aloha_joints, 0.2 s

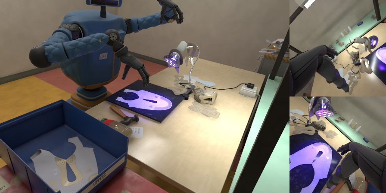R joints 93 63 -65 120 73 -73 42, 558 -238 161, -1 10 -100, 96 28 1, 96, tips 17 -12 122, 29 105 124, 6 106 125, -18 105 121. L joints 121 38 -53 117 76 -116 68, 497 172 388, 17 0 -99, -99 0 -17, 96, tips 17 13 122, 29 -106 123, 6 -107 125, -18 -107 121. Torso joints 197. Camera 1070 -991 562, -45 76 -47, 83 55 9
[2.111, 0.661, -0.919, 2.037, 1.325, -2.019, 1.188, 1.00, 0.017, 0.013, 0.122, 0.029, -0.106, 0.123, 0.006, -0.107, 0.125, -0.018, -0.107, 0.121, 1.629, 1.094, -1.140, 2.090, 1.274, -1.282, 0.739, 1.00, 0.017, -0.012, 0.122, 0.029, 0.105, 0.124, 0.006, 0.106, 0.125, -0.018, 0.105, 0.121, 0.197]

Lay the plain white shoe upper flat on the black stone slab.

[2.111, 0.661, -0.919, 2.037, 1.325, -2.019, 1.187, 1.00, 0.017, 0.013, 0.122, 0.029, -0.106, 0.123, 0.006, -0.107, 0.125, -0.018, -0.107, 0.121, 1.668, 1.149, -1.094, 2.033, 1.379, -1.312, 0.627, 1.00, 0.017, -0.013, 0.122, 0.029, 0.106, 0.123, 0.006, 0.107, 0.125, -0.018, 0.106, 0.121, 0.197]
